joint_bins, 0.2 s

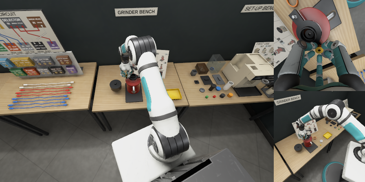R joints 5 54 75 0 50 -77, 705 -60 233, 0 0 -100, 31 95 0, 30, tips 0 -23 146, 22 -7 146, 13 19 146, -13 18 146, -21 -7 145. Torso joints 831. Base. Camera 10 157 1007, 52 -24 -82, -41 -91 0

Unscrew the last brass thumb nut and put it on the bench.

128 128 128 128 128 206 56 128 128 128 127 128 128 128 128 128 128 128 128 128 128 128 128 128 128 128
